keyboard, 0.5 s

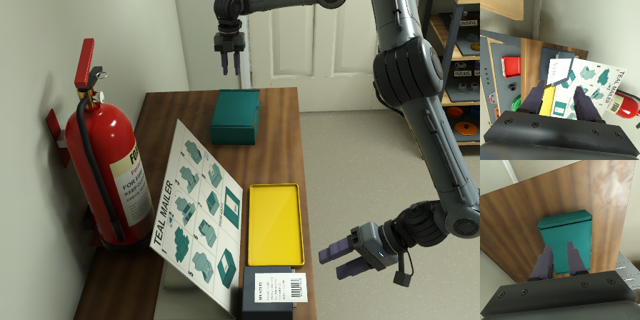R -88 867 1460, -2 98 -17, 99 0 -12, 28. L 138 870 658, -81 59 3, -59 -81 2, 56. Base. Camera 1025, -4 65 76, 100 7 0

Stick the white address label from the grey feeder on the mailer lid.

L> a56 f54 w1
